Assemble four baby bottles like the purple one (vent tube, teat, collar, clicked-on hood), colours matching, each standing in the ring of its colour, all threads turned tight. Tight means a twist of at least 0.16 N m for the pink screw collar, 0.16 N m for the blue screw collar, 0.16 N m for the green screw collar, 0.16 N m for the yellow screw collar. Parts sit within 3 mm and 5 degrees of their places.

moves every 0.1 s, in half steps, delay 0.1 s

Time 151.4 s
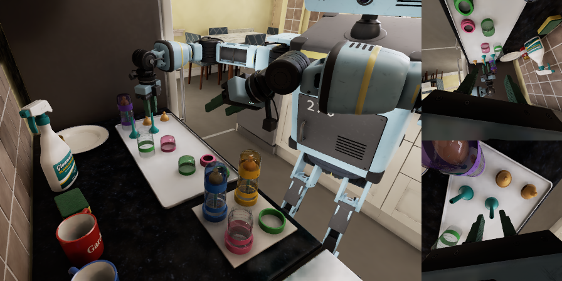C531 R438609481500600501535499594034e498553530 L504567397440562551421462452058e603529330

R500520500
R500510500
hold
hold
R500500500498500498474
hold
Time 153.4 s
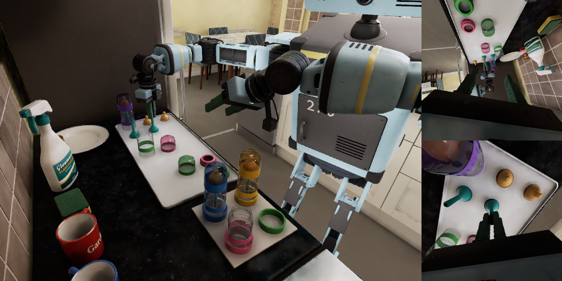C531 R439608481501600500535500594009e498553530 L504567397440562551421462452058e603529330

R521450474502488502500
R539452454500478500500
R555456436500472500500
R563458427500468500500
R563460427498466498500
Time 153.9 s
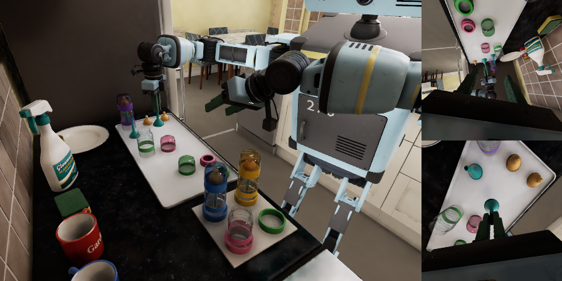C531 R450596467500600501515499599009e497552528 L504567397440562551421462452058e603529330

R557464432490470497500
R551468436480474498500
R550468438474474499500
R548468439472474499500
R548468439472476499500
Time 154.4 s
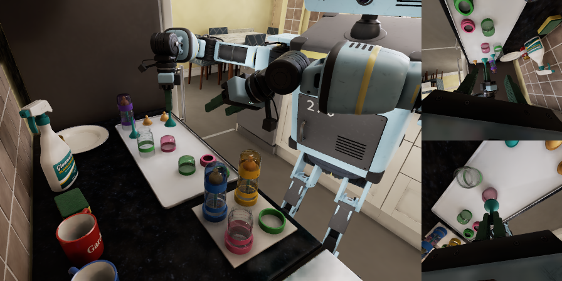C531 R465587449502599483488517598009e496551527 L504567397440562551421462453058e603529330

R547468437472476501500
R547468437472476503500
R548468439472476503500
R548468439472478505500
R548466439471478507500e498492498
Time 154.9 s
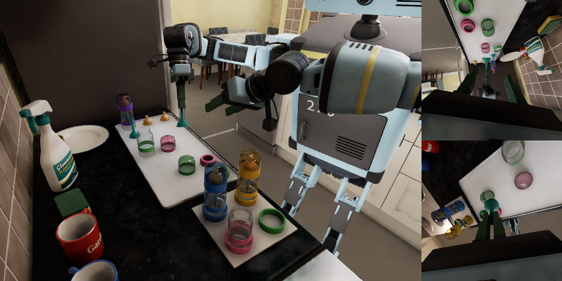C531 R479577430506590457464542583009e495550526 L504567397440562551421462452058e603529330

R548466439471478507500e498490496
R548466441471478507500
R548468441471480509500
R544468443473482509500
R539472452477484509500
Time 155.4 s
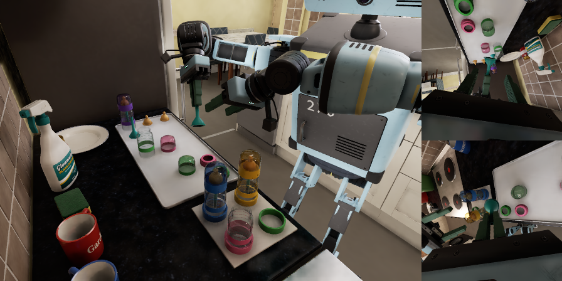C531 R491569415509578437447557563009e494549523 L504567397440562551421462452058e603529330

R530476463481488508500
R520486476487492505500
R511492487492496503500
R505496493
R502498496498498500500
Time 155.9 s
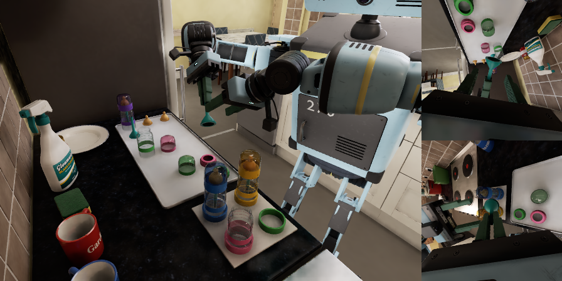C531 R496565409510571430441560553009e493549521 L504567397440562551421462452058e603529330

hold
R500500500
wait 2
L498510498
L491522495
L483540494
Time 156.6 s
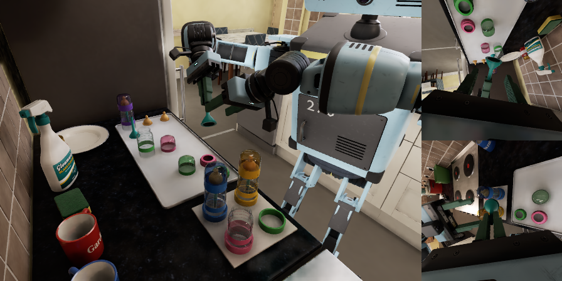C531 R496565409510570430440561552009e493549521 L503569397440562551421462453058e602531330

L479550496
L476548505
L477534513
L481520512
L489512509
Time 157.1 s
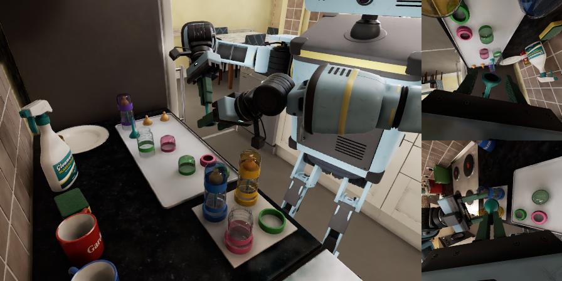C531 R496565409510570430440561552009e493549521 L498579398440562551420462453058e597537332

hold
hold
L500500500
L500500500500500500480
hold
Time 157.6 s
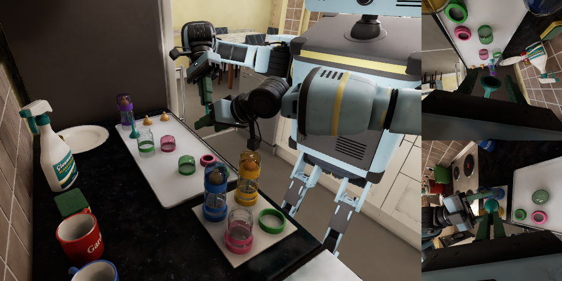C531 R496565409510570430440561552009e493549521 L497580399440562551421462453052e597537333

hold
hold
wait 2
R500500500500500500521
hold
hold
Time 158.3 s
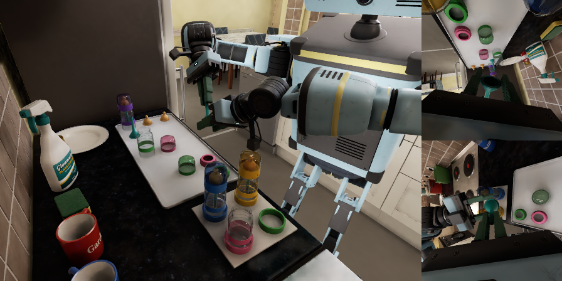C531 R496565409510570430440561552030e493549521 L497580399440562551421462453042e597537333

hold
R500496504500500500504
R499488512
R495476527
R490464541502500500500
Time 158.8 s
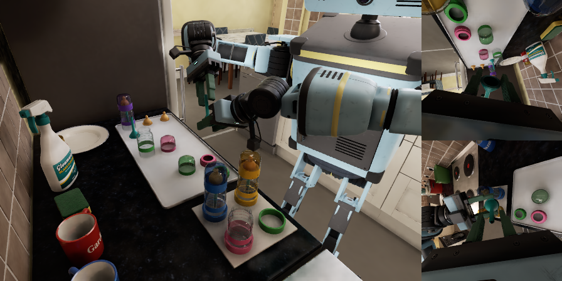C531 R496563410510570430440561552034e494549524 L497580399440562551421462453041e597537333

R483470550506502499500
R474490555512504501500
R458514561518506498500
R445534568524506497500
R440546575528508497500
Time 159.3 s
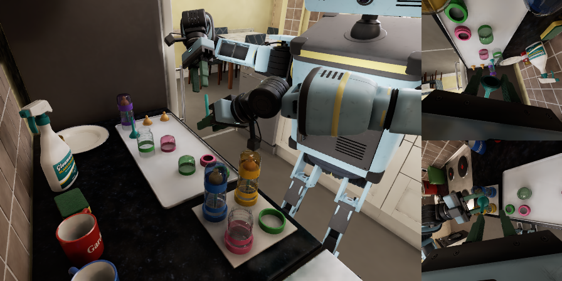C531 R486562428509579439443554562034e499549531 L497580399440562551421462453041e597537333

R438548577530510499500
R436548577530510499500 L500500500485514512500
R436546575530510499500 L500500500461538532500
R438546575530510501500 L500500500447554546500
R438546577530510501500 L500500500441560551500
